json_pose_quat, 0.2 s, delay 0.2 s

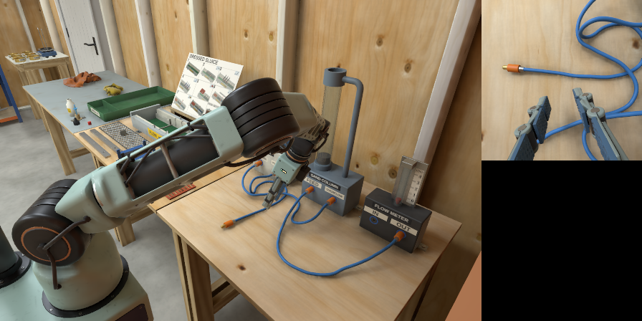R 562 16 93, -8 36 -93, 98 21 0, 40. Base. Camera -15 -490 670, 58 64 -50, 74 -67 -2
{"arm": {"position": [0.562, 0.016, 0.093], "rotation": [0.146, -0.616, -0.765, -0.117], "gripper": 0.040}, "base": [0.000, 0.000, 0.000]}

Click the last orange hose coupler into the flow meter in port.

{"arm": {"position": [0.537, 0.035, 0.088], "rotation": [0.161, -0.496, -0.848, -0.091]}}
